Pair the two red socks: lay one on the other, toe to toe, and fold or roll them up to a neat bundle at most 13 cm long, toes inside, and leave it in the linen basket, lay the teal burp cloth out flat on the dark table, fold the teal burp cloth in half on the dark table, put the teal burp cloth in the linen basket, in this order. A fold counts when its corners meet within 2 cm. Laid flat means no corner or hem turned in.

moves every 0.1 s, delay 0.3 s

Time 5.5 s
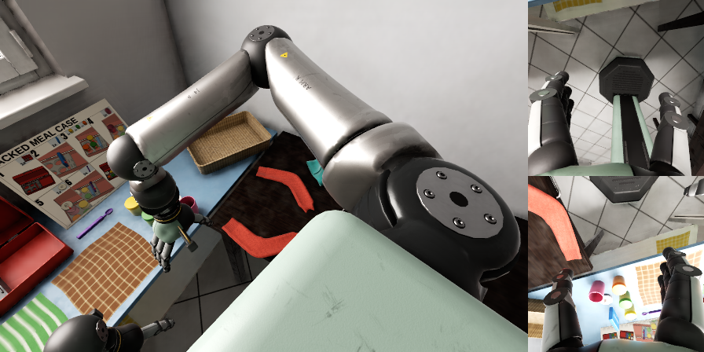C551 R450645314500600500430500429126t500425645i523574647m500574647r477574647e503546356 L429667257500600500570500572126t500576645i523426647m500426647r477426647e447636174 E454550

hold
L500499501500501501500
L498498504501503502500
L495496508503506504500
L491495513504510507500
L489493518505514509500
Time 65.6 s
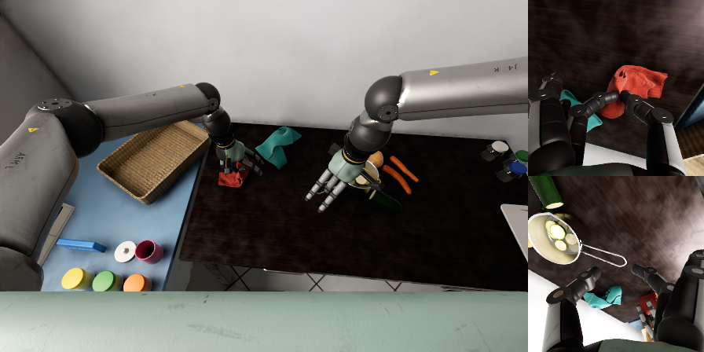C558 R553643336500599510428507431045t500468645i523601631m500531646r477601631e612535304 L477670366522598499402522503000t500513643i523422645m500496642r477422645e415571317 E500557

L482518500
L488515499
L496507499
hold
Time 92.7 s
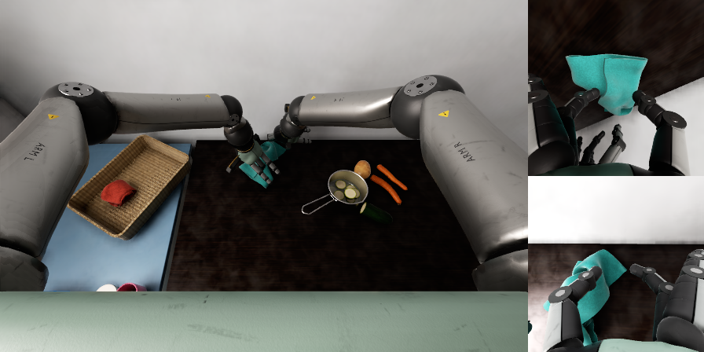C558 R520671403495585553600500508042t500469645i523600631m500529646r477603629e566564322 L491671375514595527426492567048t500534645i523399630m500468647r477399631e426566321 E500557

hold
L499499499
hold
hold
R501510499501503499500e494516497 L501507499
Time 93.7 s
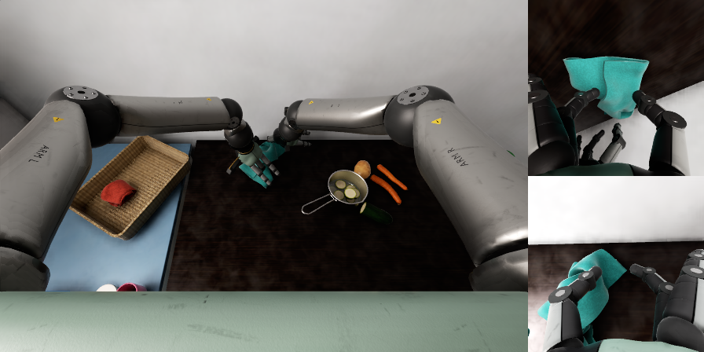C558 R520676403498584554600500504042t500469645i523600631m500529646r477603629e564569321 L491674376514595527426492567048t500534645i523399630m500468647r477399631e427568321 E500557

R500512498 L500513499
R500511498 L500511499
R501507498 L500508498
R500501499
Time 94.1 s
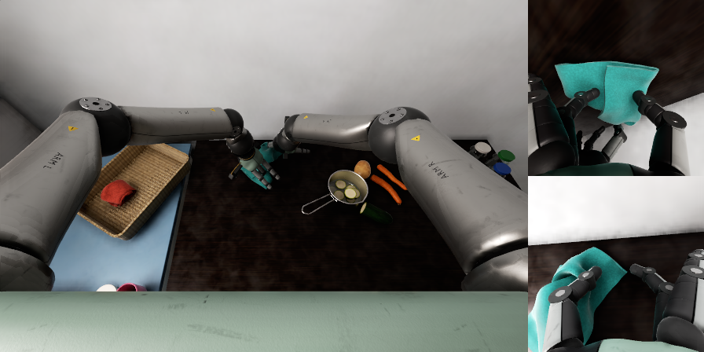C558 R520685404500583556600500500042t500469645i523600631m500529646r477603629e560577319 L492682376515595527427492567048t500534645i523399630m500468647r477399631e429573319 E500557

Lm500498501
Lm500497501
Rt500502500i500502498m500499500 Lt500498500m500500501r500498498
Rt500503499m500497499 Li500499499m500501501
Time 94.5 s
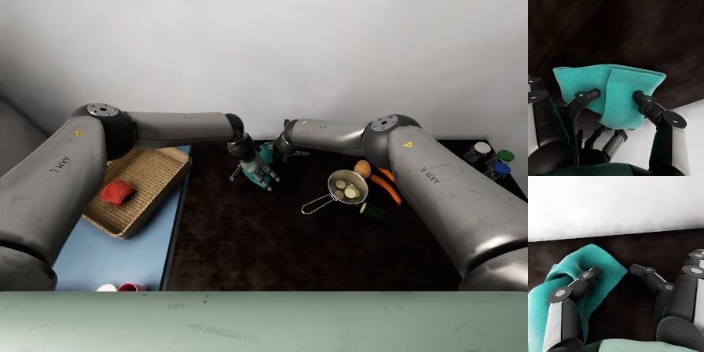C558 R520688404500583557600500500041t500470645i523600631m500529646r477603629e558580318 L492684376516595527427493568046t500534645i523399630m500470646r477399631e430575319 E500557

Rt500506498i500500499m500491498r500496503 Lt500494499i500501500m500508499r500500499
Rt500501500i500503497m500499500r500501500 Lt500498500i500499499m500500501r500498498
Rt500504500i500503498m500497500r500499501 Lt500495499m500505499r500498498
Rt500505499i500500499m500495499r500496504 Lt500500501m500497501r500496496
Rt500504499i500497502m500496499r500494505 Li500496496m500497502
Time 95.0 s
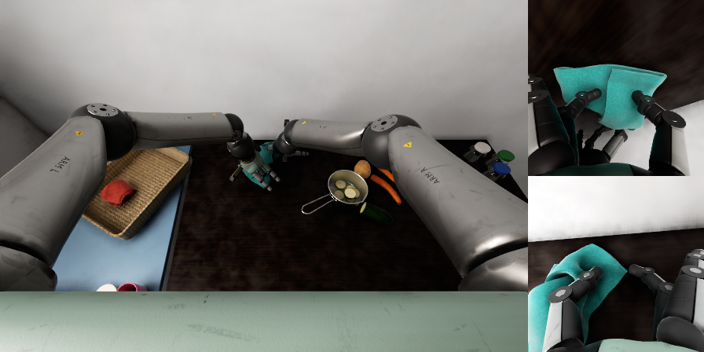C558 R520688404500583556600500500036t500472645i523599632m500525646r477601630e558580318 L492684376516595527427493568042t500532645i523400631m500472646r477400632e430575319 E500557

Rt500505499i500494504m500495499r500494505 Lt500499501i500497497m500499502
Ri500494505r500495504 Lt500497499i500498498m500502500r500496497
Rt500504500i500494504m500496500r500496503 Lt500493498i500499499m500508498r500498498
Rt500507499i500493504m500492498 Lt500497500i500497497m500502501r500496497
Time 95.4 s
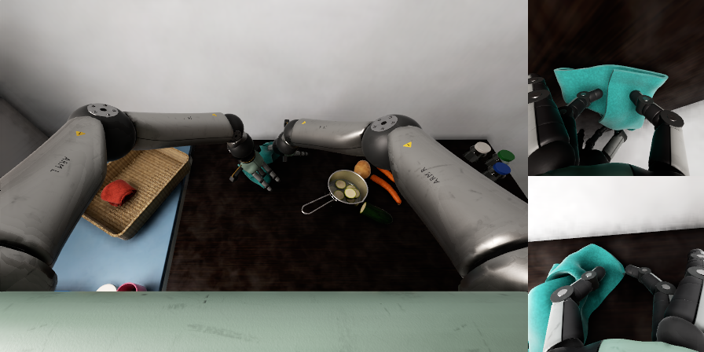C558 R520688404500583556600500500027t500476644i523598633m500521645r477598633e558580318 L492685376516595527427493568040t500530645i523400632m500473646r477401633e430575319 E500557

Rt500505499i500493504m500494499r500496503 Lt500497499i500497497m500503500r500498498
Rt500503500i500494504m500499500r500495503 Lt500492498i500499499m500511498r500502502
Rt500500501i500498502m500502502r500498502 Lt500498500i500496497m500501501r500499499
Rt500500501i500501499r500500499 Lm500499501r500498498
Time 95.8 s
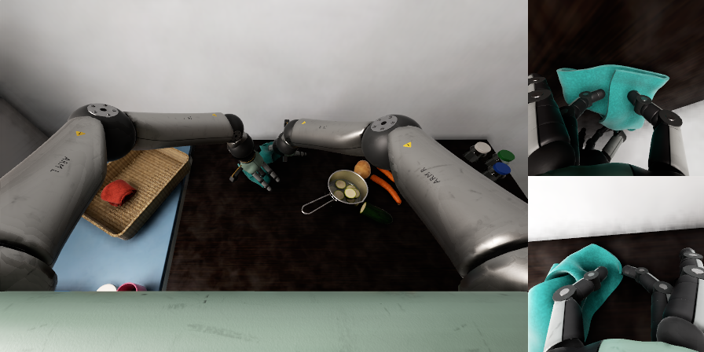C558 R520688404500583556600500500018t500480643i523590639m500516644r477594637e558580318 L492685376515595527427493568031t500526644i523401633m500477645r477399631e430575319 E500557

Ri500503498r500499500 Lt500496500i500498498m500505499r500499499
Rt500503500m500497499r500498501 Lt500499501i500498498m500500501r500498498
Ri500501500m500496499r500494504 Lt500499500m500502500
Rt500503500i500498501m500496499 Lt500492498i500503502m500512497r500500499
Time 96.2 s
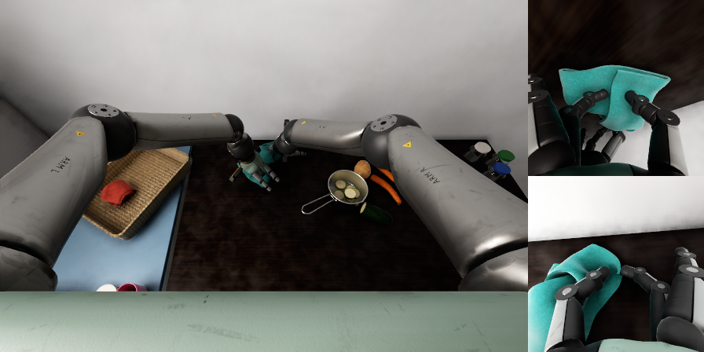C558 R520688404501583556600499500015t500482644i523586641m500515645r477593637e558580318 L492685376515595527427492568024t500523644i523399631m500481645r477399631e430575319 E500557

Ri500497502r500493504 Lt500485495i500506505m500522491r500503503
Rt500505499m500494498 Lt500481493i500506505m500526488r500505504
Rt500505499i500496502m500493498r500493504 Lt500486495i500506505m500516493r500506504
Rt500509497m500488496 Li500507505r500505504
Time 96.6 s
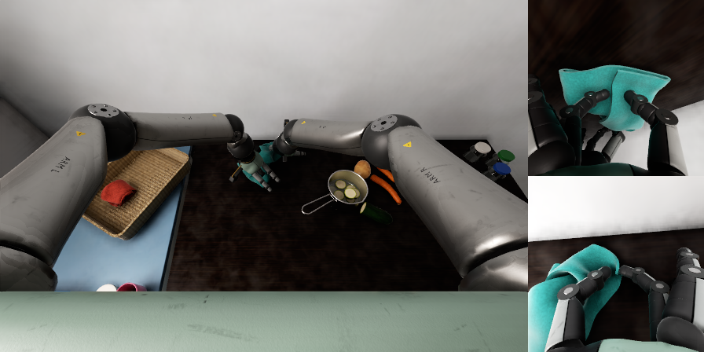C558 R520688404501583556600499500010t500485644i523588640m500512645r477591638e558580318 L492685376515595527427492568017t500520644i523399630m500485645r477401632e430575319 E500557

Rt500510496i500496502m500488495r500493504 Li500507505m500514494r500506504
Rt500514494i500496502m500482491 Lt500483492i500507504m500521489r500506504
Li500507504r500504502
Rt500517492i500497501m500477487r500493504 Lt500482492i500507504m500522488r500503502
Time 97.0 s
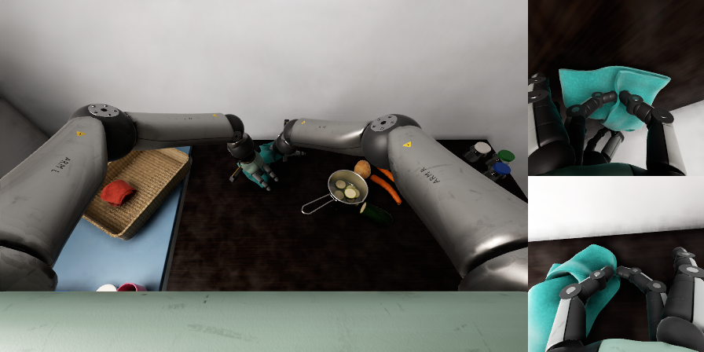C558 R520688404501583556600499500001t500488643i523583643m500507643r477589639e558580318 L492685376515595527427492567001t500513643i523407637m500495642r477408638e430575319 E500557

Rt500518491m500475486 Lt500482491i500507504m500523487r500503502
Li500506503r500504502
Rt500519490m500475485 Lt500481491r500501501
Ri500499500r500493504 Lr500501500
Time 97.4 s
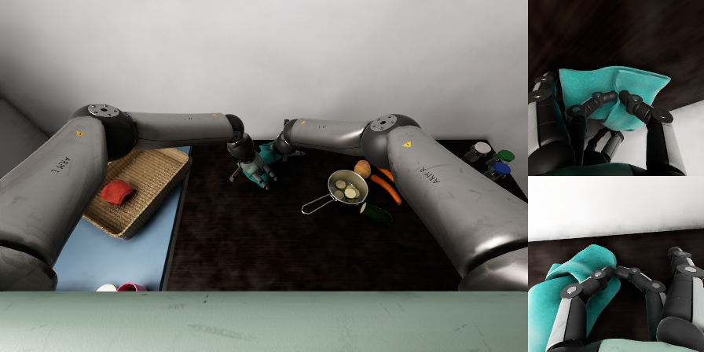C558 R520688404501583556600499500000t500490643i523579644m500506643r477589639e558580318 L492685376515595527427492567000t500513643i523415642m500495642r477413641e430575319 E500557

Li500502501
R499495499 L500494499r500499499
R499486499 L500485499m500524486r500502501
R500478499r500493504 L500478500r500503501
R501475499t500514494i500500501m500482491r500494503 L500476499
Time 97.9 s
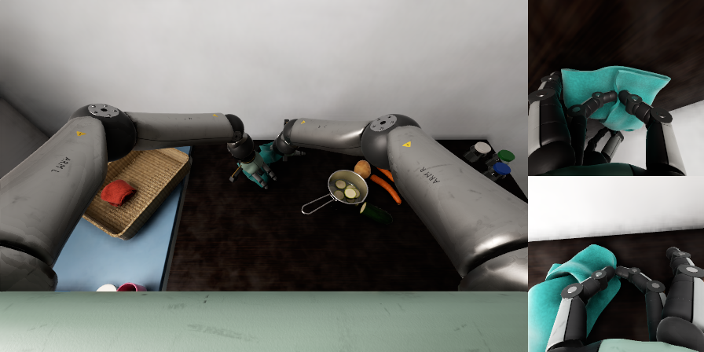C558 R520688404501583556600499500000t500490643i523577645m500506643r477588640e558580318 L492685376515595527427492567000t500512643i523421645m500495642r477417643e430575319 E500557

R501480499t500508497i500499501m500490496r500495502 L500481499r500503501
Rt500507497m500491496 L500491499r500503501
R500498499t500508497i500499500m500490496
L500499499
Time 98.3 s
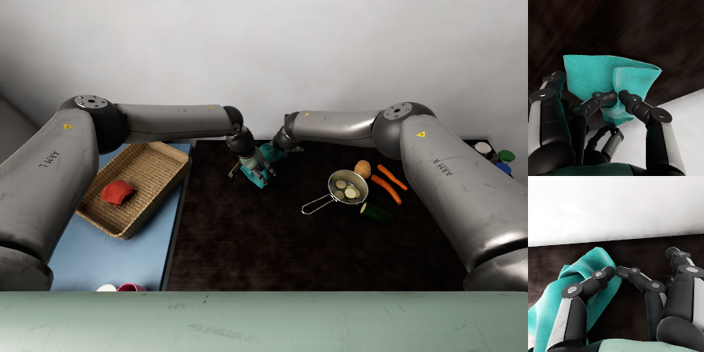C558 R520681404500583556600500500000t500490643i523578645m500506643r477580644e562574320 L492677376515595527427492568000t500512643i523422645m500495642r477419644e427570320 E500557

R500499499i500501500r500501500
hold
Ri500501500
hold
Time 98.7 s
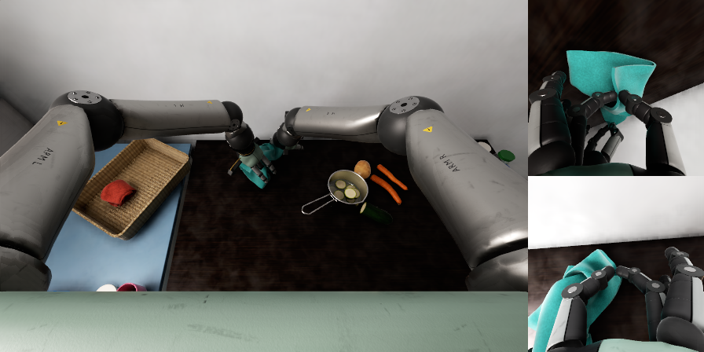C558 R520679404500583556600500500000t500489644i523576645m500507644r477576646e563572320 L492675376515595527427492568000t500512643i523422645m500495642r477422645e427569320 E500557

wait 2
R497487496498507503500 L493488501500503502500
R493475494495513506500 L486477503501507505500
R492469494494515507500t500509496m500488495 L482472505501508506500e494476503
R493472493494515507500t500512495m500484493 L482474503501508506500e494477502
R493471493494515508500t500509496m500488494 L483472504501508506500e496478502
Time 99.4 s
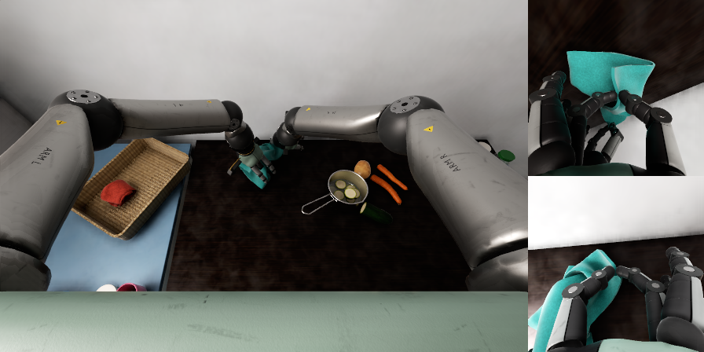C558 R520677403501583555600501496000t500490644i523578645m500507644r477578645e563571320 L491673376514595527428491569000t500512643i523422645m500495642r477422645e426568320 E500557

R493471493493515507500t500512495m500484493 L484474504501507505500
R493472493493515507500t500514493m500481490 L483474505501507506500
R492472494494515507500t500512495m500484493 L483473504501508506500
R493472494494515507500t500511495i500499500m500486493r500499500 L483472504501508506500
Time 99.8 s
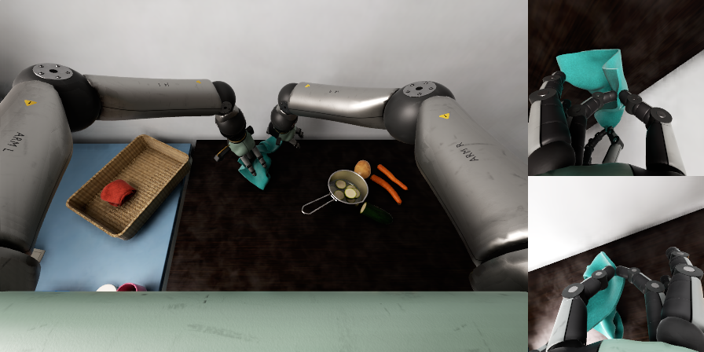C558 R516664401503588547596511473000t500490644i523578645m500507644r477577645e564565322 L483662378509596527438484577000t500512643i523422645m500495642r477422645e422557321 E500557

R493472493494515507500t500509496m500489495 L484474504501507506500
R493471493494515508500 L484473504501507506500
R495472493494515507500i500501500r500501500 L484474503501507505500
R495472493496515507500 L485473503501508504500
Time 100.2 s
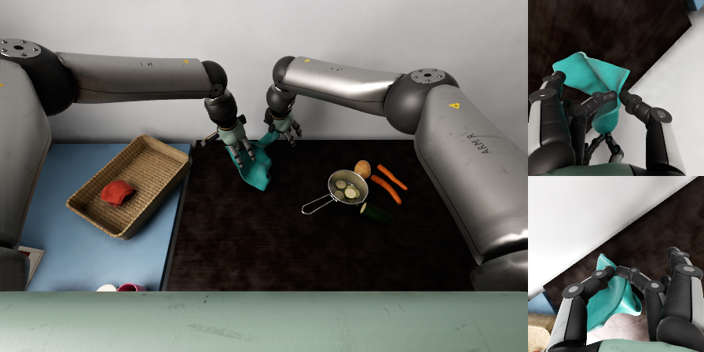C558 R513653398503592538585518451000t500490644i523577645m500507645r477577646e562561322 L476650381505596528449478583000t500512643i523422645m500495642r477422645e418549320 E500557

R493470493499516506500 L484472504501509504500
R494470493500517506500 L484472504501509504500e494480495
R494471493501517506500e498487501 L485472503501508504500
R494470493501516506500e498479500 L485471504501508503500e499489499
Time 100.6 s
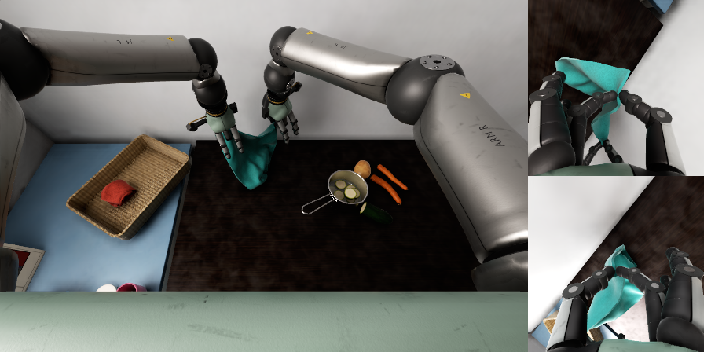C558 R510641395500595530569522431000t500490644i523578645m500507645r477578645e561556323 L469639383501595530461473588000t500512643i523422645m500495642r477422645e415540319 E500557

R494470492501516505500t500510496m500487494e496475500 L485471503501509503500e490487493
R494471493501516505500t500512495m500484492e495475499 L485472502502509503500e491483492
R493470493501517506500t500510496m500487494e495473498 L485471503502509503500
R494471492501517506500t500509496i500499500m500488495e495473497 L485471503501509503500
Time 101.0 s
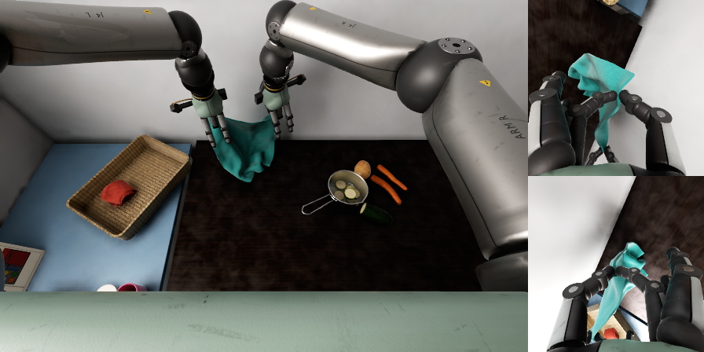C558 R507628393499595532547528417000t500490644i523578645m500507645r477578646e562549323 L462627385499595531474470592000t500512643i523422645m500495642r477422645e410532316 E500557

R495471493501517506500t500511495m500485493e494473496 L485471503501508503500
R494470493501517506500t500514494m500482491e493474495 L486472503501508503500
R495472493501515505500t500512495m500485493e491475495 L487474503501508503500
R498483495500509503500t500509496m500488495e493486497 L492483502501505502500
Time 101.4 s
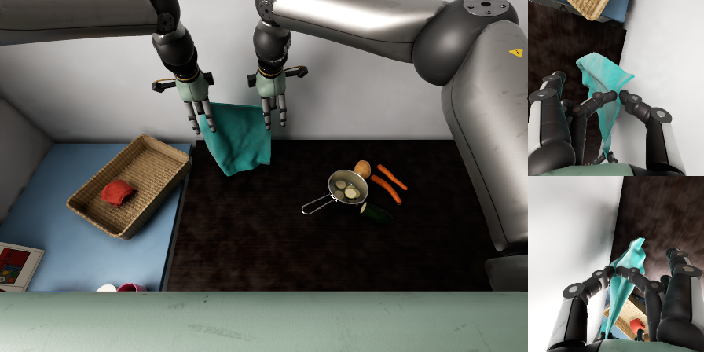C558 R504615391500594534522533408000t500490644i523577646m500507645r477578646e562537322 L455615387500594533489467594000t500512643i523422645m500495642r477422645e406524312 E500557

R500494498500503501500e496496499
Ri500501500
hold
hold
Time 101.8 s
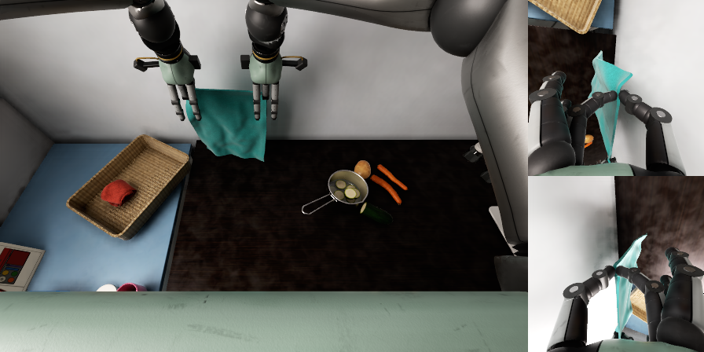C558 R502605389500594535500535406000t500490644i523577646m500507645r477578646e560527321 L450605389500594535500465594000t500512643i523422645m500495642r477422645e403519309 E500557

hold
R501498497 L501497497
hold
hold
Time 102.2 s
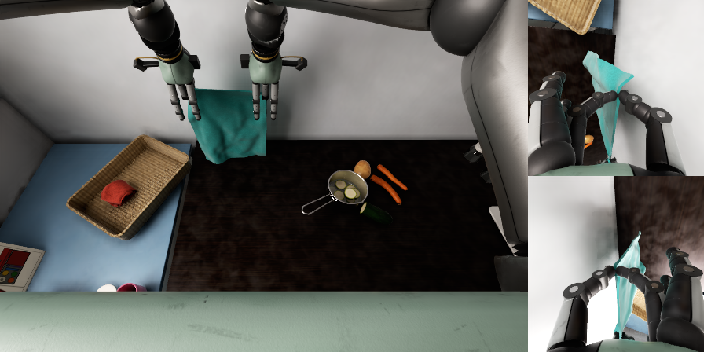C558 R502605389500594535500535406000t500490644i523578645m500507645r477578646e560527320 L449605389500594535500465594000t500512643i523422645m500495642r477422645e403519308 E500557

L501499498
hold
hold
hold
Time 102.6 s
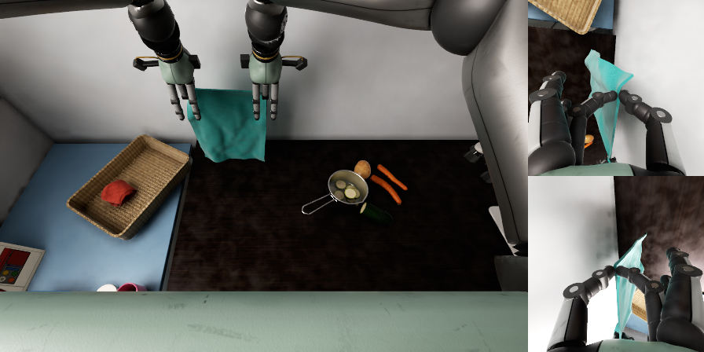C558 R502605389500594535500535406000t500490644i523578645m500507645r477578646e560527320 L450605389500594535500465594000t500512643i523422645m500495642r477422645e403519308 E500557

hold
hold
hold
hold
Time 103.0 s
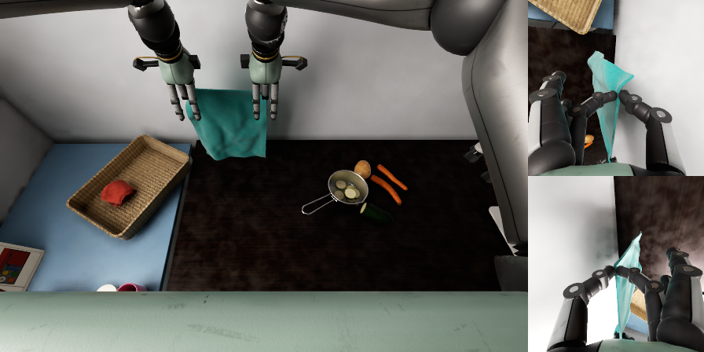C558 R502605389500594535500535406000t500490644i523578645m500507645r477578646e560527320 L450605388500594535500465594000t500512643i523422645m500495642r477422645e403519308 E500557

hold
hold
hold
hold
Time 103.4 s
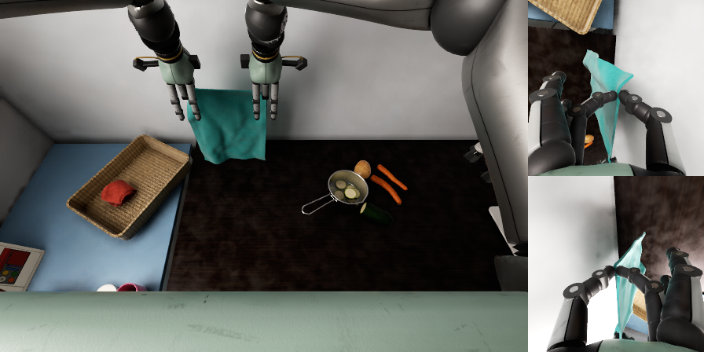C558 R502605389500594535500535406000t500490644i523578645m500507645r477578646e560527320 L450605388500594535500465594000t500512643i523422645m500495642r477422645e403519308 E500557

hold
hold
R502511491e501501500 L502511491
R502524483e505504501 L503524484
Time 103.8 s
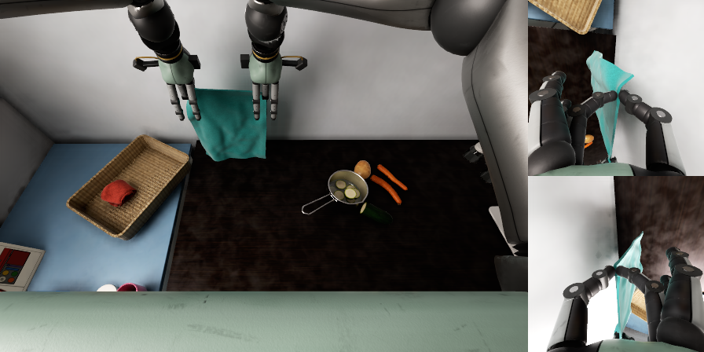C558 R502605389500594535500535406000t500490644i523578645m500507645r477578646e560527320 L450605388500594535500465594000t500512643i523422645m500495642r477422645e403519308 E500557

R501528479499501500500e506509502 L503528480
R501526479 L502525479499501500500
R501527474497500500500 L502527474497501500500
R501526471495500501500 L502526471496500500500
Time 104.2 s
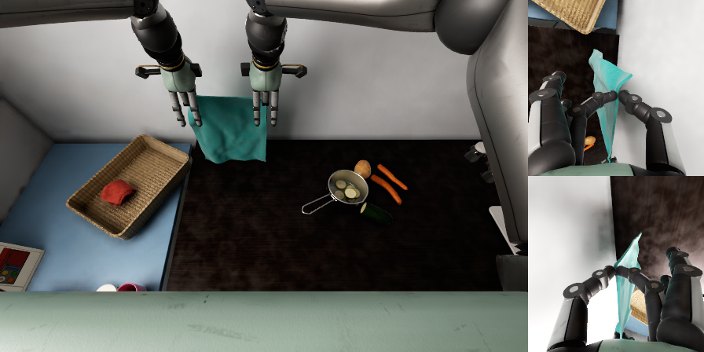C558 R502610385500594535500535406000t500490644i523578645m500507645r477578646e562527320 L450610385500594535500465594000t500512643i523422645m500495642r477422645e401521308 E500557

R501525469495500501500 L501525469495500500500
R501525468495500500500 L501524468494500500500
R501526467494500500500 L501526467494500500500
R501527469494500500500 L501527469495500500500
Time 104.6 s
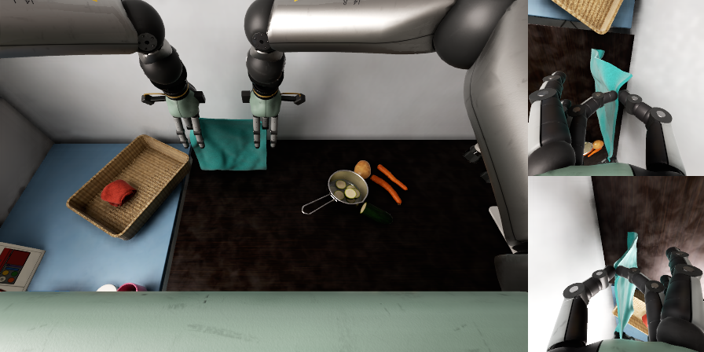C558 R502622375500595531499531405000t500490644i523578645m500507645r477578646e565532321 L451622375500595531500469595000t500512643i523422645m500495642r477422645e397527308 E500557

R501530469495500500500 L501530469495500500500e498514502
R501532468495500500500 L501532468495500500500e500514503
R502532468495500500500 L500532468495500500500
R502532469495500500500 L501532469494500500500
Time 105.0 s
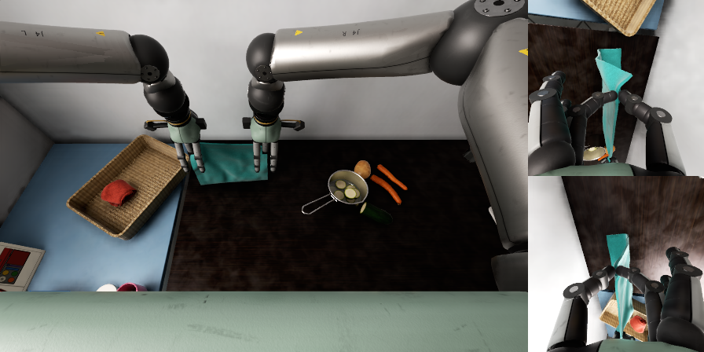C558 R502634361500597523499523403000t500490644i523578645m500507645r477578646e567539323 L451634361500597524500476597000t500512643i523422645m500495642r477422645e395532308 E500557

R501532469495500500500 L501532469494500500500
R500532469495500500500e497521500 L501532469495500500500
R501532469494500500500e495519500 L501531469496500500500
R501533469494500500500e497522499 L501532468495501500500e502519503
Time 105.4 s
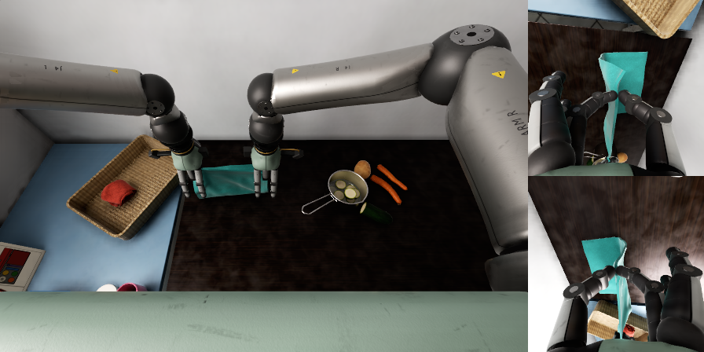C558 R502649347500599516499516401000t500490644i523578645m500507645r477578646e568548323 L450648348500599516500484599000t500512643i523422645m500495643r477422645e394539309 E500557

R501532469495500500500e499513499 L500532469495500500500e500525501
R500531469496500501500m500487494e499529496 L501531470495500500500e498531498
R501532467495500500500e503538494 L500532467495500500500
R501529468495500500500e501530494 L501528468496500500500
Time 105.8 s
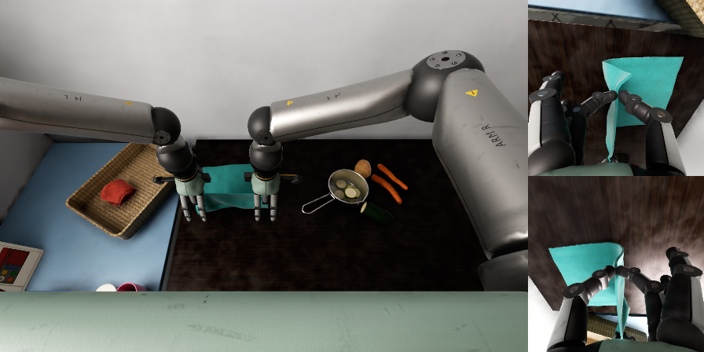C558 R502663334500600507499507400000t500490644i523578645m500507645r477578646e566556323 L451663334500600508501492600000t500512643i523422645m500495643r477422645e394547310 E500557

R501523469e497519496 L501522468
R501516470 L501516470
R501512471 L500512470e493520491
R501512470 L500511470e491521489
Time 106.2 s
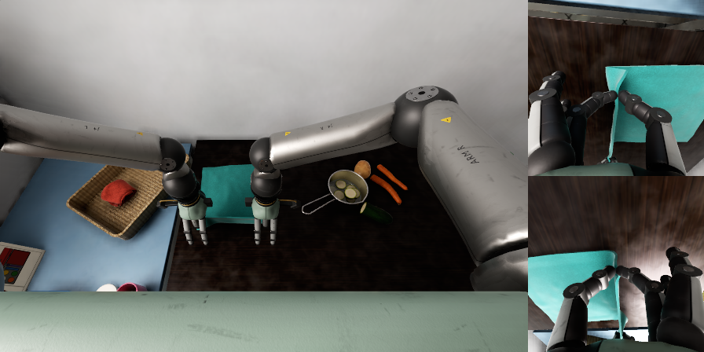C558 R502677320500600500499500400000t500490644i523578645m500507645r477578646e566569321 L451677320500600501500499600000t500512643i523422645m500495643r477422645e393559309 E500557

R500512470 L500511470e494516492
R501510472 L501510473e498512495
R502506483 L501505483e500508497
R501502494 L501501493
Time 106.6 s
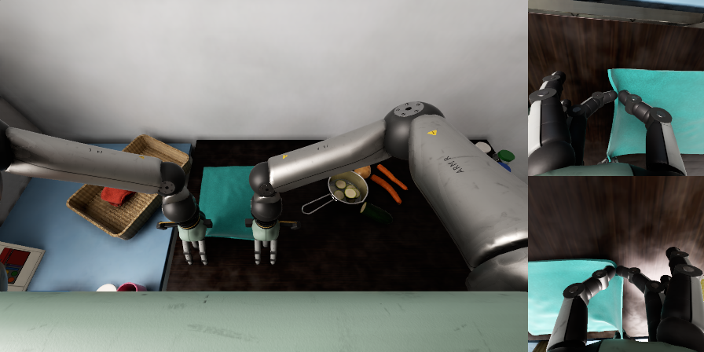C558 R502684308500600500500500400000t500490644i523578645m500507645r477578646e565575320 L450683308500600500500500600000t500512643i523422645m500495643r477422645e391567305 E500557

hold
Rt500509496
hold
hold
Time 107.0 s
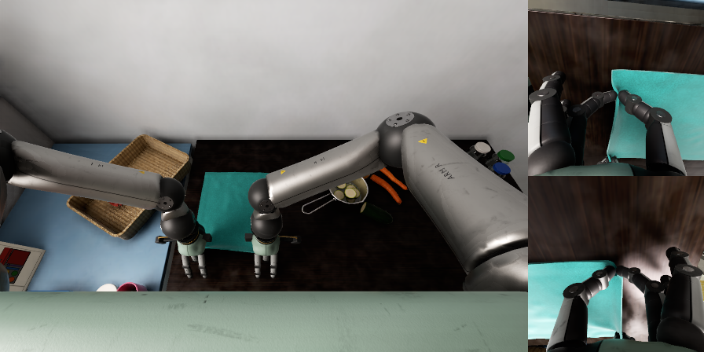C558 R502687300500600500500500400000t500490644i523578645m500507645r477578646e564579319 L451686300500600501500499600000t500512643i523422645m500495643r477422645e390571304 E500557

L501499500
R501500500 L501500500
L501500500
hold
hold
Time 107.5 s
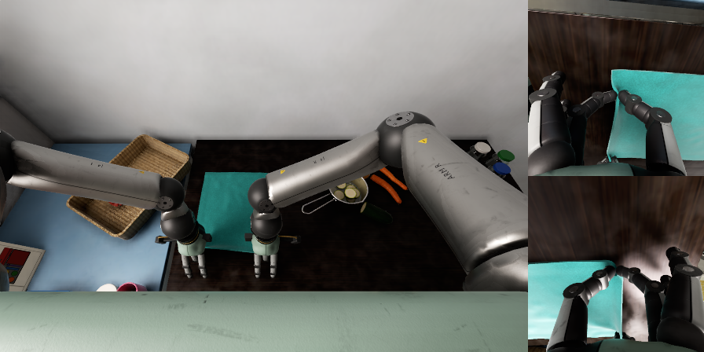C558 R502687300500600500500500400000t500490644i523578645m500507645r477578646e564579319 L451686301500600500500500600000t500512643i523422645m500495643r477422645e390570304 E500557

R500499498 L501499498
R500499496t500505497i500504498m500492496r500504498 L501498496t500486493i500496498m500519490r500496499
R501499495t500494500i500513493m500505500r500513493 L500498495t500500499i500487493m500500499r500488494
R501499496t500483500i500522486m500517501r500518489 L500499496t500514501i500486492m500482503r500479487
R501499496t500481501m500520502r500515490 L501499496t500517502i500480486m500478504r500482488
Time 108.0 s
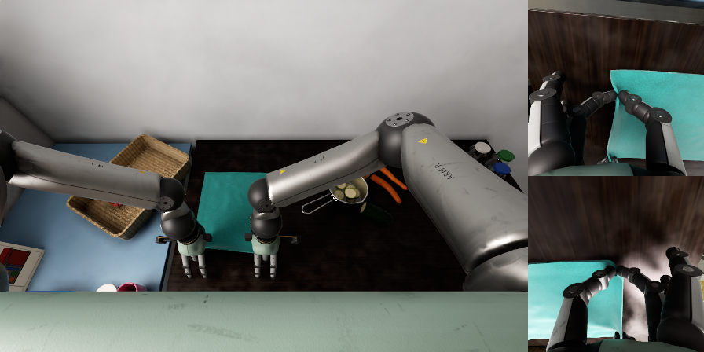C558 R502687300500600500500500400000t500490644i523578645m500507645r477578646e563579319 L451686300500600500500500600000t500512643i523422645m500495643r477422645e390571304 E500557

R500498495i500512491m500516501r500513491 L501499495t500517501i500487491m500479503r500488491
R501498496i500506495m500508500r500509493 L501498495t500509501i500490492m500490501r500494495
R501499496 L500498496
R501499496 L500499497i500498498
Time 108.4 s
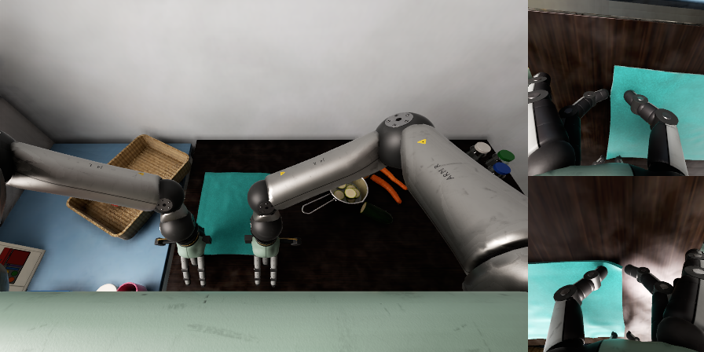C558 R502686299500600500500500400030t500476645i523598633m500523647r477595635e563579319 L451686299500600500500500600028t500524645i523404634m500478646r477401633e390571304 E500557

R500498494 L501498495
R500493488 L501493487
R501486482 L501486482
R501474489 L501474489
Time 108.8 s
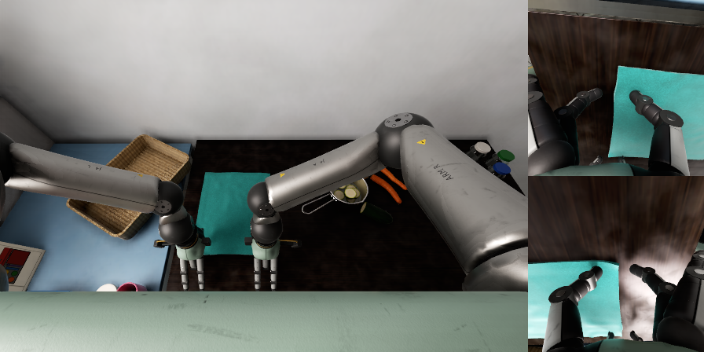C558 R502686297500600500500500400040t500470645i523602629m500528646r477602630e563579319 L450686297500600500500500600040t500530645i523398629m500472646r477398629e389571303 E500557

R501464502t500498500m500502500 L501463502t500502500m500498500
R500463518t500495500m500505500e506469509 L501463519t500505500m500495500
R499471531e502461509 L501471532
R498484542e500468506 L500483543
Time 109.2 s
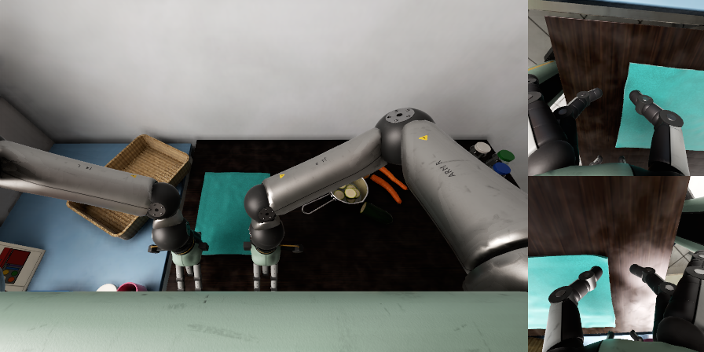C558 R502678293500600500500500400040t500470645i523602629m500528646r477602630e563577320 L451677293500600501501499600040t500530645i523397629m500472646r477398629e388569303 E500557

R496494550 L499494550
R496500553 L499501553e510491509
R497502553e500501500 L500502552
R497504552 L500503552
